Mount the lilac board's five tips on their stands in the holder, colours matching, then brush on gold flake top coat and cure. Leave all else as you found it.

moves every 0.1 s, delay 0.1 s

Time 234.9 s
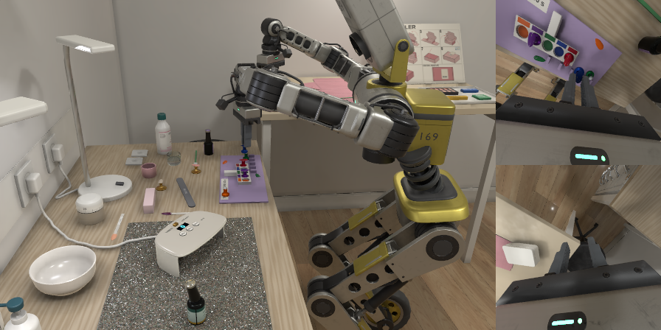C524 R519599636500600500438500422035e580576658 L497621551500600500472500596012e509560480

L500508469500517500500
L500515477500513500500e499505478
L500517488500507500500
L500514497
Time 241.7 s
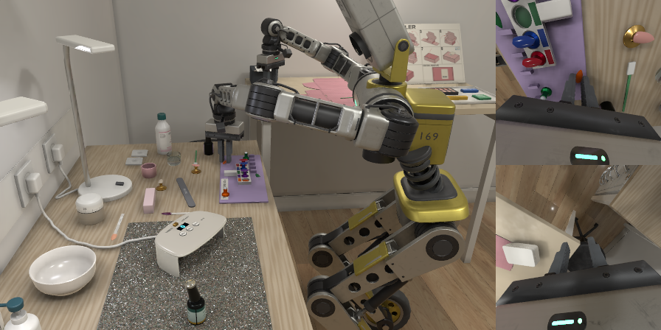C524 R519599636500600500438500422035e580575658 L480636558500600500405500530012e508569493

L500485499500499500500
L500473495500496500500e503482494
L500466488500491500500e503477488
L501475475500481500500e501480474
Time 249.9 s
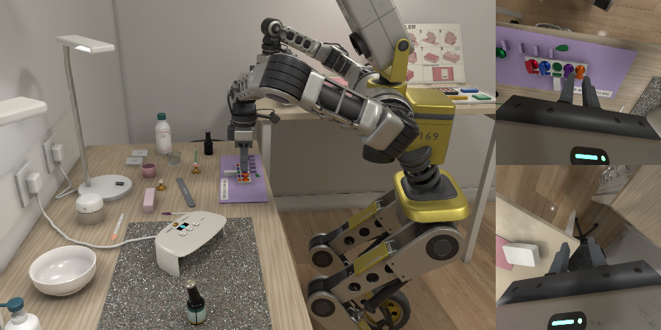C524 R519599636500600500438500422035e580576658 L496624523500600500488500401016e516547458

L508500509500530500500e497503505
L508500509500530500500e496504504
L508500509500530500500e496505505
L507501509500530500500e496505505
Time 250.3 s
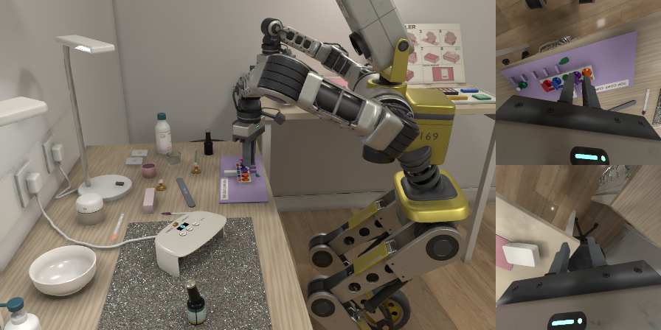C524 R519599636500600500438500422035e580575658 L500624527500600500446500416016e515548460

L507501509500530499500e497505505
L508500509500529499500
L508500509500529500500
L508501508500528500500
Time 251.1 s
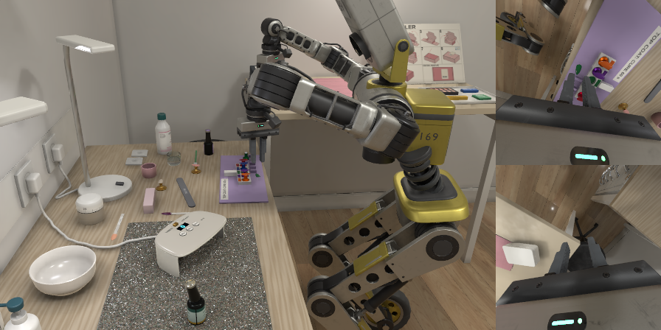C524 R519599636500600500438500422035e580576658 L505626533500600500404500473016e512553464

hold
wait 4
L501505497500500500503
L501512495e499502497
L501520495e498505499
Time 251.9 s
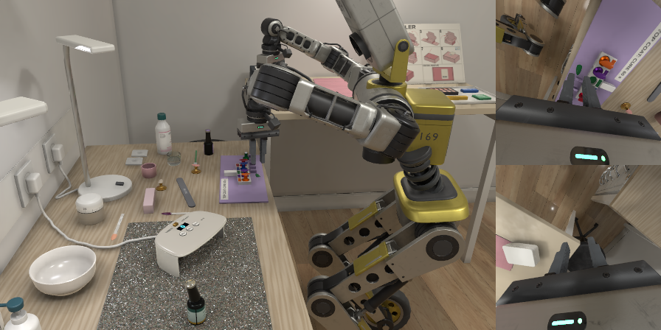C524 R519599636500600500438500422035e580575658 L506628532500600500404500473019e512553464

L501524497
L501519498
L500511499
hold
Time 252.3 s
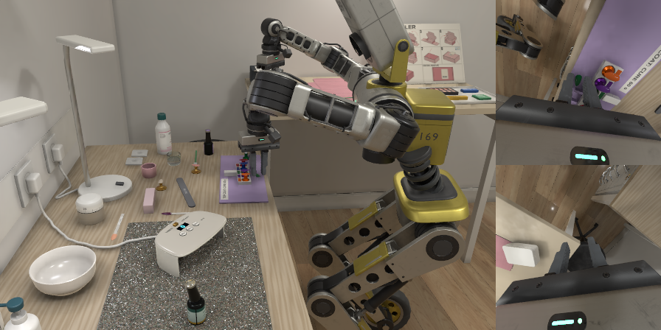C524 R519599636500600500438500422035e580576658 L506636531500600500404500473019e510557464

hold
hold
L500500501500500500497
hold
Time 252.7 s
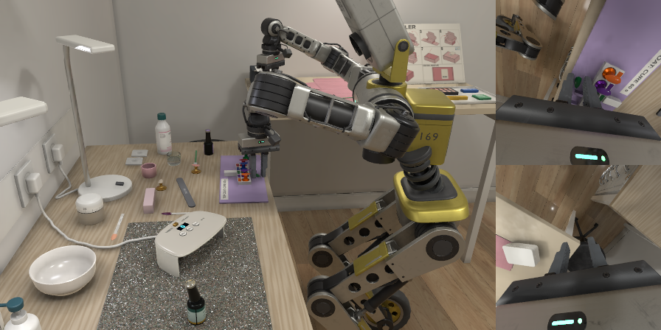C524 R519599636500600500438500422035e580576658 L506636531500600500404500473016e510557464

L500500500500500500497
hold
L500500500500500500497
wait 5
L500494500
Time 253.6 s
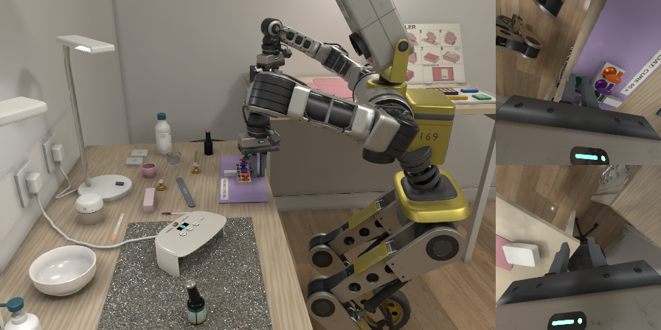C524 R519599636500600500438500422035e580576658 L506636531500600500404500473012e510557464

L500486500
L499475503500498500500
L497468509500493500500
L494475522500483500500e503485520
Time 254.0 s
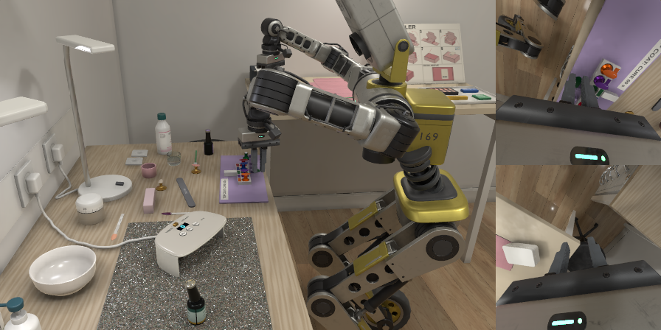C524 R519599636500600500438500422035e580576658 L505629532500600500404500471012e512553464

L490488535500474500500e500490536
L488496542500470500500e499497543
L488499543500469500500e500501544
L489500541500470500500
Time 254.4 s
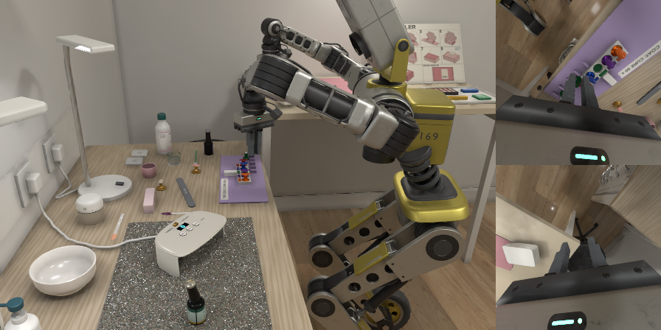C524 R519599636500600500438500422035e580575658 L501623548500600500423500437012e512550481

L490500538501472501500
L492500528501479501500
L495500517500487500500
L498500508500494500500
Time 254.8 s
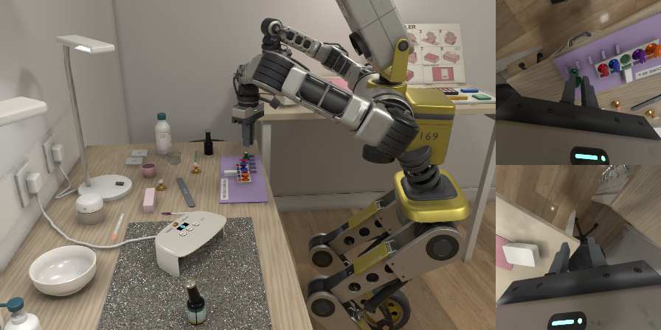C524 R519599636500600500438500422035e580575658 L498623562500600500452500412012e514553494

hold
hold
L499500500
hold
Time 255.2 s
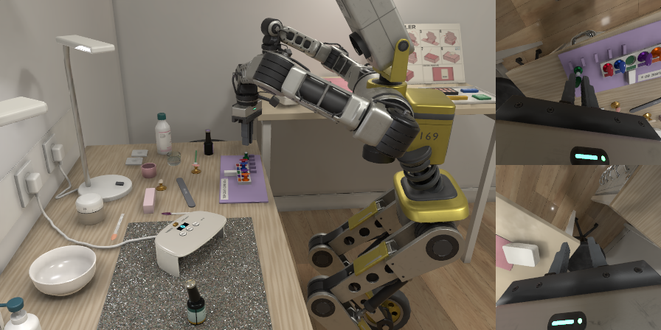C524 R519599636500600500438500422035e580575658 L497623563500600500453500412012e514553495

hold
hold
L501506499
L501512499
L501516499
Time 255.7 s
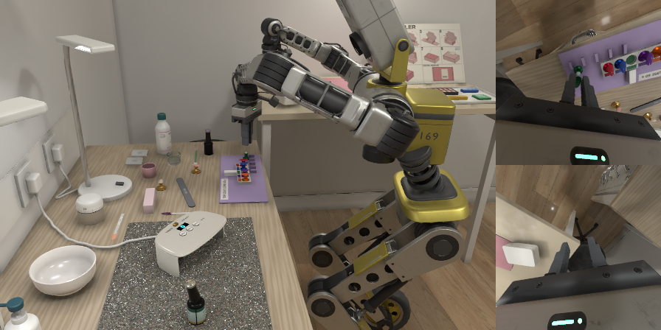C524 R519599636500600500438500422035e580575658 L498625563500600500453500412012e513554495

L501517499e499504501
L501514499
L500508500
L500504500
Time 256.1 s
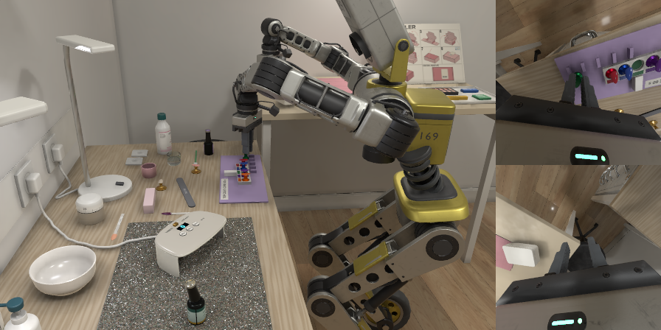C524 R519599636500600500438500422035e580575658 L498631563500600500453500412012e513556495

L500502500
L500498500
L500492500
L500482500
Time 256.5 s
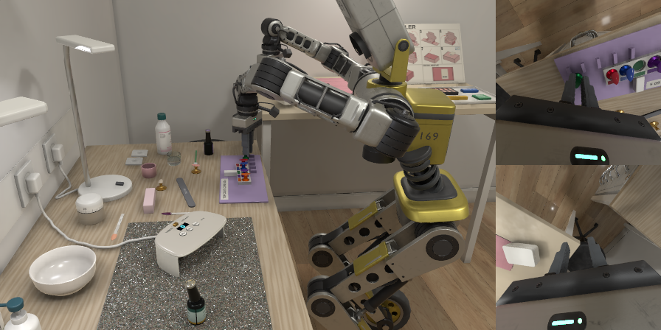C524 R519599636500600500438500422035e580575658 L498631563500600500453500412012e513555495

L500476500
L500480500
L500487500
hold
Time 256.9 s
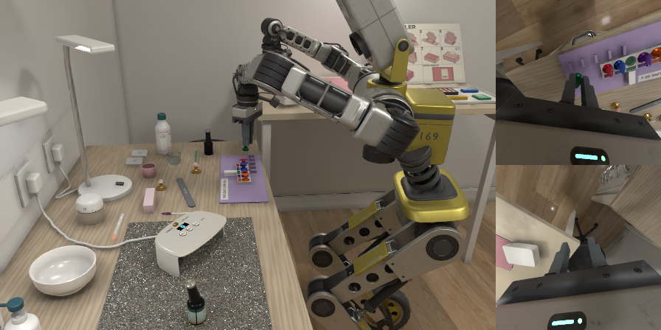C524 R519599636500600500438500422035e580575658 L498622563500600500453500412012e514552494

L500498500
hold
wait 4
L500498495500497500500
L500497488500493500500
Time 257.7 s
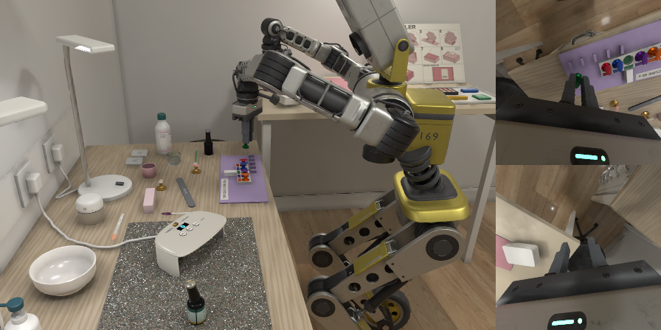C524 R519599636500600500438500422035e580575658 L498621562500600500453500412012e514551493

L499498475500486500500e501488477
L499500463500479500500e502485467
L499500454500473500500e504484459
L500501452500472500500e506486458
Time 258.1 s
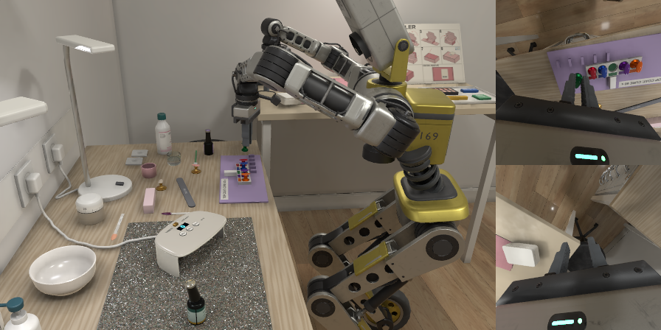C524 R519599636500600500438500422035e580575658 L498621550500600500476500403012e515546480

L500508460500477500500e505492466
L500515472500484500500
L500517486500491500500
L500514495
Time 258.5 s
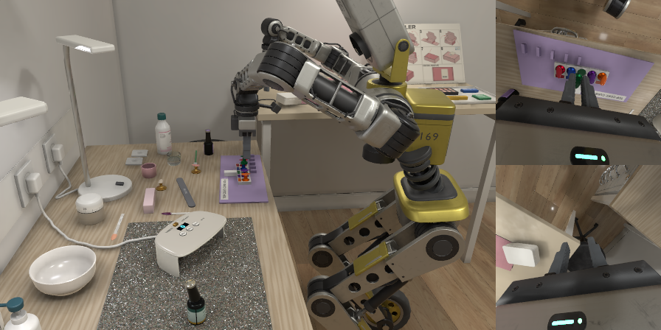C524 R519599636500600500438500422035e580576658 L497626535499600501508501400012e515544470

L500509499
hold
L500500501
hold
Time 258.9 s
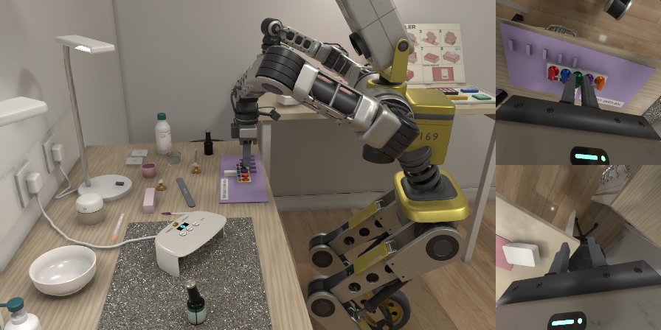C524 R519599636500600500438500422035e580575658 L497628534500600500508500400012e515545470

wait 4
L501501500
L501502500
L500504500
L500505500
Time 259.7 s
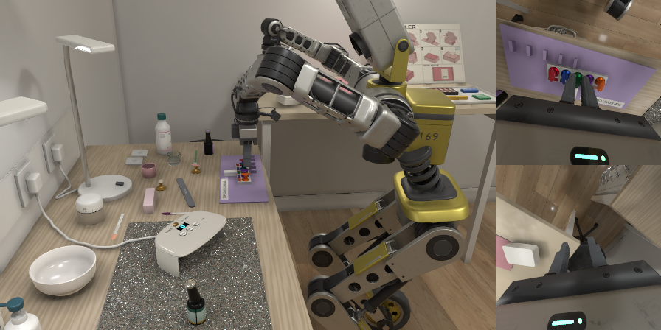C524 R519599636500600500438500422035e580575658 L497629534500600500508500400012e515546470

L500504500
L500502500
L500501500
hold
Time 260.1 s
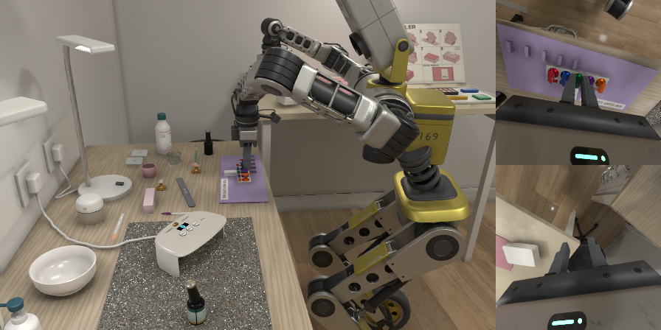C524 R519599636500600500438500422035e580575658 L497630534499600500508500400012e514546470

hold
L500500500500500500504
hold
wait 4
L500496500
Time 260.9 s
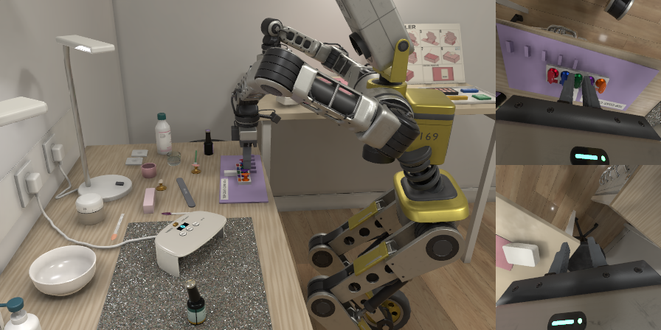C524 R519599636500600500438500422035e580575658 L497630534500600500508500400016e514546470

L500490500
L500481500
L500473500
L500470500e508487498
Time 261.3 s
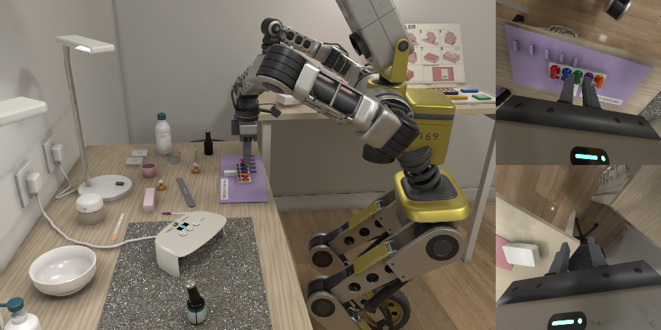C524 R519599636500600500438500422035e580575658 L497623534499600501508501400016e516544469

L500471500e508487499
L500479500
L500487500
L500494500
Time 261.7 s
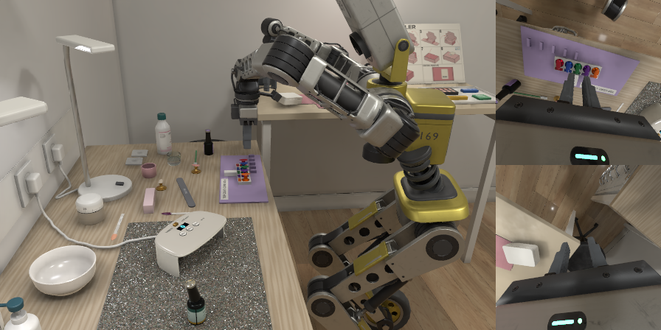C524 R519599636500600500438500422035e580575658 L497613534499600501508501400016e518540468

hold
hold
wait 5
B502500500
B504500500
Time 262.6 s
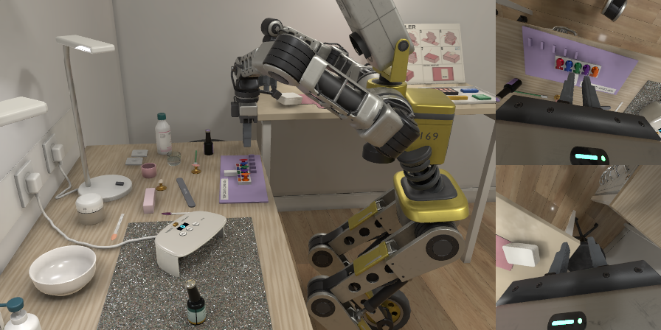C524 R519599636500600500438500422035e580575658 L497613534499600500508501400016e518540468

B506500500
B508500500
B509500500
B510500500
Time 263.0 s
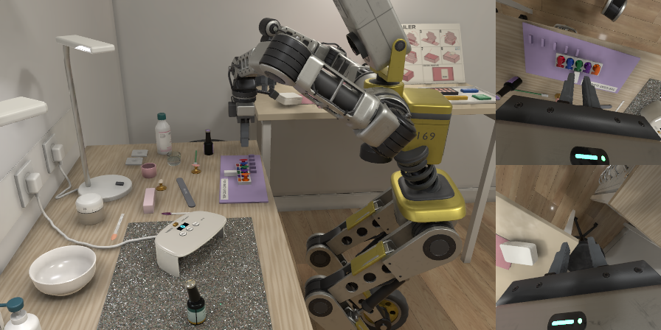C524 R516599636500600500438500422035e577575658 L495613535499600500508501400016e515540468

B510500500
B509500500
B508500500
B507500500
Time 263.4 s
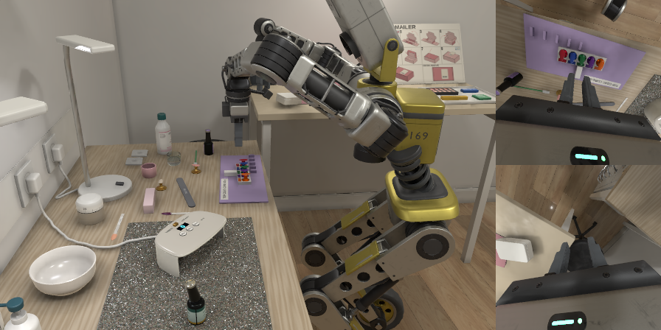C524 R511599637500600500438500422035e573575659 L490613536499600500508501400016e511540469

B505500500
B503500500
hold
B501500500
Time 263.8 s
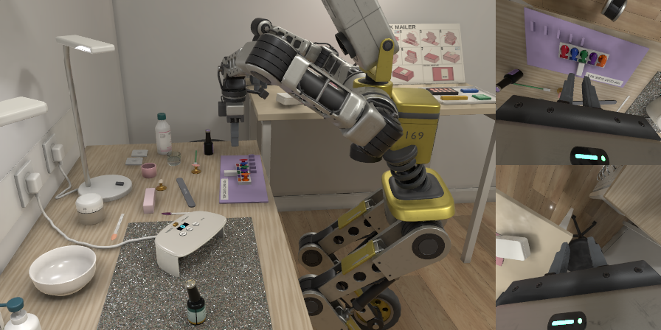C524 R510599637500600500438500422035e571575659 L489613536500600500508501400016e510540469

hold
B502500500
B503500500
B504500500
